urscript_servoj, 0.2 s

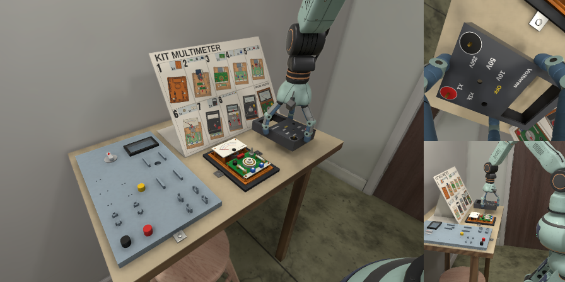R joints 27 38 101 5 35 -39, 441 -234 48, 0 0 -100, 99 14 0, 117, tips 0 -67 147, 57 32 147, -58 33 147. Torso joints 290. Camera 33 255 399, 73 -40 -55, -49 -87 -1
servoj([0.4686, 0.6699, 1.7568, 0.0926, 0.6097, -0.6820])
rq_move(45)
set_thumb([0.000, -0.067, 0.147])
set_index([0.057, 0.032, 0.147])
set_middle([-0.058, 0.033, 0.147])
set_torso([0.290])

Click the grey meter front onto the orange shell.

servoj([0.3988, 0.5863, 1.8436, 0.0801, 0.6028, -0.5939])
rq_move(72)
set_thumb([0.000, -0.037, 0.147])
set_index([0.014, 0.010, 0.141])
set_middle([-0.015, 0.011, 0.142])
